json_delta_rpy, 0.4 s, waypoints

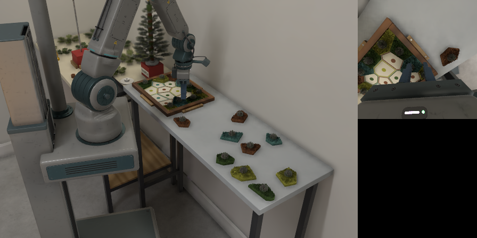R 397 218 848, 0 0 -100, -27 -96 0, 30. Camera 95 -1091 1621, 17 81 -55, 98 -21 -1

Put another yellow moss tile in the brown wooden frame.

{"arm": {"position": {"x": 64.9, "y": -137.0, "z": 2.3}, "rotation": {"roll": -0.3, "pitch": 0.3, "yaw": 4.0}, "grip": 0.37}}
